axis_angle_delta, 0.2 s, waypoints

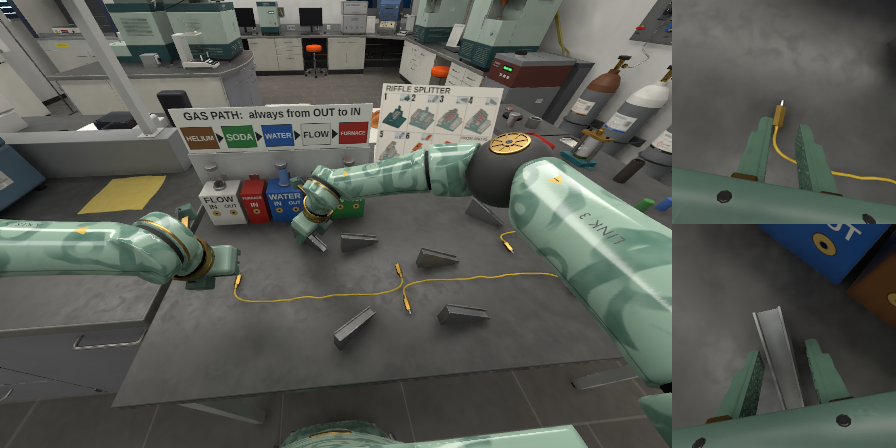R 559 41 29, 25 28 -93, 77 -64 1, 40. L 426 206 79, 42 0 -91, 0 -100 1, 23. Base. Camera 141 -7 493, 70 -6 -71, -8 -100 0

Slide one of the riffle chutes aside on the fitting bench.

right position: 0.0 0.0 -0.1; gripper: 2.5
left position: 0.0 0.0 0.0
base: 0.0 0.0 0.0
